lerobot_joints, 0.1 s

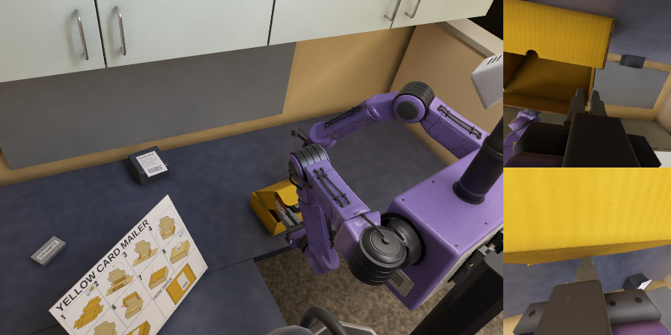R joints 115 -20 6 78 53 -28 156, 577 -13 124, 19 33 -92, -23 93 28, 0. L joints 93 -12 12 117 -45 138 119, 439 120 129, 99 -11 -13, 11 99 1, 16. Torso joints 806. Base. Camera -123 793 1188, 53 -47 -71, -57 -81 11
{"right_j1.pos": 115.4, "right_j2.pos": -20.0, "right_j3.pos": 5.7, "right_j4.pos": 78.3, "right_j5.pos": 52.6, "right_j6.pos": -28.1, "right_j7.pos": 156.3, "right_grip.pos": 0, "left_j1.pos": 93.1, "left_j2.pos": -11.6, "left_j3.pos": 12.1, "left_j4.pos": 117.0, "left_j5.pos": -44.6, "left_j6.pos": 137.5, "left_j7.pos": 118.6, "left_grip.pos": 17, "t1.pos": 806.3, "forward.pos": 0.0, "left.pos": 0.0, "turn_left.pos": 0.0}

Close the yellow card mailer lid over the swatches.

{"right_j1.pos": 115.4, "right_j2.pos": -20.1, "right_j3.pos": 5.6, "right_j4.pos": 78.4, "right_j5.pos": 52.6, "right_j6.pos": -28.3, "right_j7.pos": 156.4, "right_grip.pos": 0, "left_j1.pos": 94.8, "left_j2.pos": -15.9, "left_j3.pos": 10.4, "left_j4.pos": 123.1, "left_j5.pos": -58.8, "left_j6.pos": 144.1, "left_j7.pos": 112.8, "left_grip.pos": 8, "t1.pos": 805.5, "forward.pos": -0.1, "left.pos": 0.0, "turn_left.pos": 0.0}
